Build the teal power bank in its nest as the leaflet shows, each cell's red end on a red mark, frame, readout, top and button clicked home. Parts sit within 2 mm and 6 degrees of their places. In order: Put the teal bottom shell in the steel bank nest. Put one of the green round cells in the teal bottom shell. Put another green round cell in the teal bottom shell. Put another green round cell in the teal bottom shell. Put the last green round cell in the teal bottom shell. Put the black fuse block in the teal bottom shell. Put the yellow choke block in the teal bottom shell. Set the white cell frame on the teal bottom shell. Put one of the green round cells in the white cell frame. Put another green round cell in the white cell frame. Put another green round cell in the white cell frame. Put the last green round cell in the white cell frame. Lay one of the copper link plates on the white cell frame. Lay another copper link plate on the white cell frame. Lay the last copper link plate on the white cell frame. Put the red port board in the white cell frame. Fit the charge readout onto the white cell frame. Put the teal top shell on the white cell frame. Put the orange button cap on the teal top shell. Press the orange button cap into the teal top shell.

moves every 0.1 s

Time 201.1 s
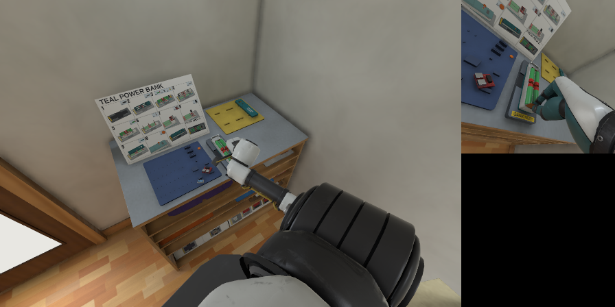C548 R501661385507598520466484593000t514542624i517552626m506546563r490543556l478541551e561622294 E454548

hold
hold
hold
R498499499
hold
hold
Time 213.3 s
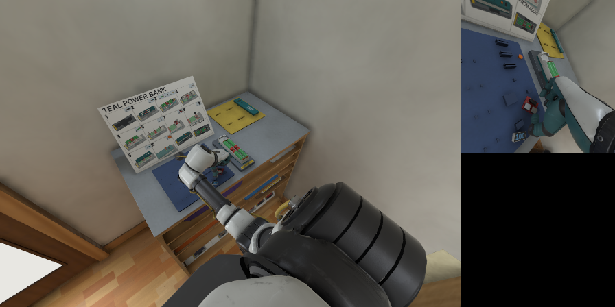C548 R486670376520598497526498597025t516519607i516575607m506543575r490540566l479539560e517633288 E454548

R500499499
R499504499499500499500
R500510500
R499511500498501498500
R499511500
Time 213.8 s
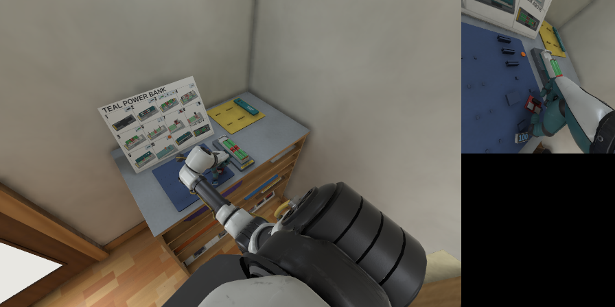C548 R486673376522598495526499596025t516519607i516575607m506543575r490540566l479539560e516632289 E454548

R499508500499500499500
R500507499
hold
hold
R500501498t501505500i500495500
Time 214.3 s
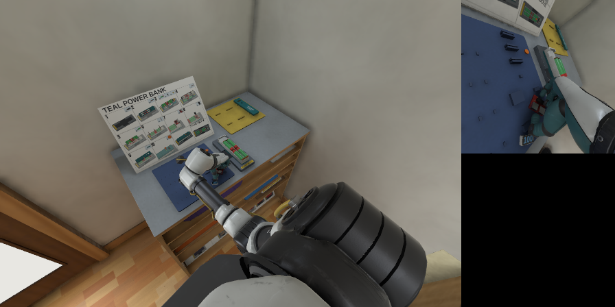C548 R486676376522597494526500596025t516519607i516574607m506543575r490540566l479539560e515632289 E454548

R500502499
hold
Ri501495500
Ri501495500
Rt502503500
